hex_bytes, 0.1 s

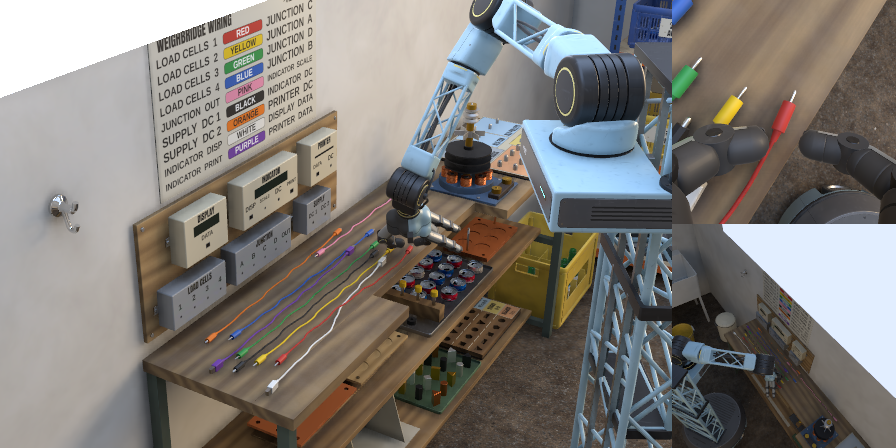R 202 1208 2272, 8 84 54, 100 -9 -1, 21, tips 0 -23 157, 30 125 157, 0 21 160, -30 124 157. Base. Camera 2041, 0 45 89, 100 -1 0

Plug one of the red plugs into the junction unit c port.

8018027F7800800800DAD800800800800800800800800800800800800800800800
